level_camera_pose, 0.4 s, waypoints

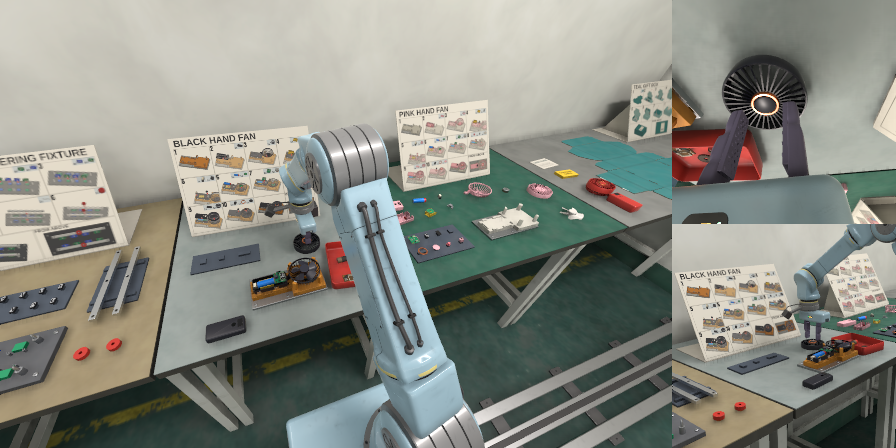R -96 542 586, 0 100 0, -32 0 95, 36. Base. Camera 584, 0 66 75, 100 0 0
R476636396500600500468500595036 B500500500

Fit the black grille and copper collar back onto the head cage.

R476639396
